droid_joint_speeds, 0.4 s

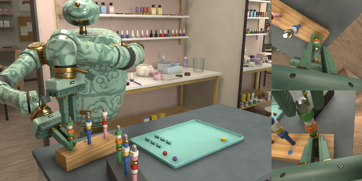R joints 82 13 -78 71 -108 36 -25, 659 99 68, 39 77 -50, 89 -45 1, 10. L joints 104 4 -70 39 122 -130 -33, 663 103 157, -1 0 -100, 91 -42 -1, 21. Torso joints 227. Base. Camera 1378 374 410, -97 -9 -23, -9 100 -1

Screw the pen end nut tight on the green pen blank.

[-0.01, 0.00, 0.00, -0.01, 0.01, 0.00, -0.01, 0.92, 0.13, 0.00, -0.40, -0.07, 0.25, 0.23, 1.81, 0.81, 0.002, 0.000, 0.000, 0.000]
